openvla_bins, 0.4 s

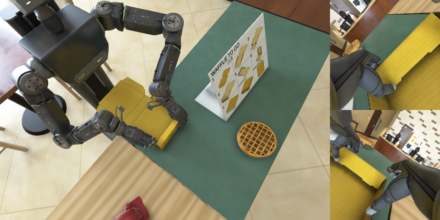R -82 122 784, 49 37 79, 77 24 -59, 81, tips 16 -10 104, 18 90 104, 4 90 105, -11 90 102, -24 88 86. L 59 56 845, 14 46 88, -71 -57 41, 31, tips 14 -17 103, 17 -61 105, 4 -60 104, -10 -59 101, -23 -62 92. Base. Camera 826, -8 -41 -91

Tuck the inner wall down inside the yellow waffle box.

128 128 128 128 128 128 255 126 127 127 128 128 128 128 128 128 128 128 128 128 128 128 127 127 127 94 160 117 59 127 140 133 128 121 130 128 125 129 128 127 128 128 128 128 128 128 128
